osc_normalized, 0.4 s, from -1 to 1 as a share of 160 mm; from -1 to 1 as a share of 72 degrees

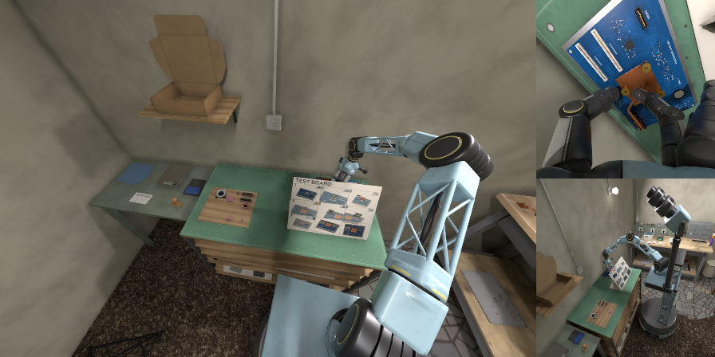R 865 -41 893, 0 0 -100, -87 50 1, 22, tips 0 -23 176, 30 124 158, 0 22 179, -30 124 157. Base. Head 15 48. Camera 16 223 1742, 65 17 -74, 26 -97 0

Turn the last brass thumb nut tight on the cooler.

[0.004, -0.004, -0.028, 0.007, -0.002, 0.493, 0.82, 0.000, 0.032, 0.000, 0.000, 0.000, 0.000, 0.000, -0.036, 0.000, 0.000, 0.000, 0.000, 0.000, 0.000, 0.000, 0.000, 0.000]
